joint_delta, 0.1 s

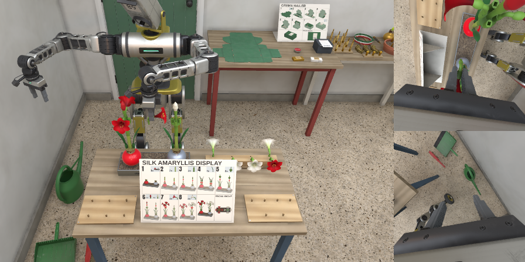R joints 110 122 -103 105 -99 97 11, 191 -584 270, 0 0 -100, -45 -89 0, 64. L joints 104 13 -92 76 102 -94 151, 483 21 386, 0 0 -100, -100 4 0, 11. Torso joints 467. Base. Camera 1503 155 1254, -73 5 -68, 4 100 3

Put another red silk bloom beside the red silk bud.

R500500500500500500500500 L518454520511519487574489 B500500500
